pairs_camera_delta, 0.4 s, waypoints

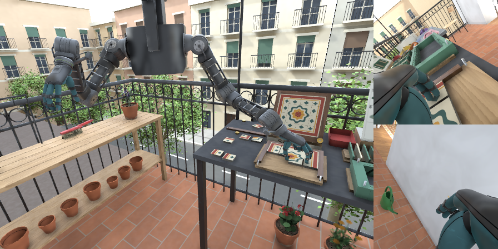R -451 -82 712, 6 93 36, -8 37 -93, 96, tips 15 -12 123, 21 106 124, 4 106 125, -13 107 122. L 513 158 879, 23 94 25, -80 4 60, 64, tips 15 -6 125, 24 -86 126, 7 -85 125, -10 -40 62. Base. Camera 533, -6 -93 -36

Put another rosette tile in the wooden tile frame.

R: position x=+0 y=+0 z=+1 rotation rx=+0.1 ry=+0.0 rz=+0.0 | L: position x=+6 y=+1 z=-3 rotation rx=+0.0 ry=+0.0 rz=-0.1 grip=-3 thumb thumb_x=+0 thumb_y=-4 thumb_z=+0 index index_x=+0 index_y=-1 index_z=+0 middle middle_x=+0 middle_y=-1 middle_z=+0 ring ring_x=+0 ring_y=+0 ring_z=+4 | base forward=+0 left=+0 turn_left=+0.0
